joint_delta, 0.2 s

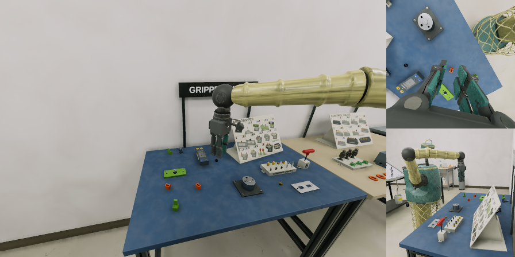R joints 139 40 60 113 -54 -82 13, 616 -129 254, -1 1 -100, -73 68 1, 26. Torso joints 524. Base. Camera 143 -4 559, 92 -3 -39, -3 -100 0

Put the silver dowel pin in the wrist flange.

R478547491494458480379500 B500500500
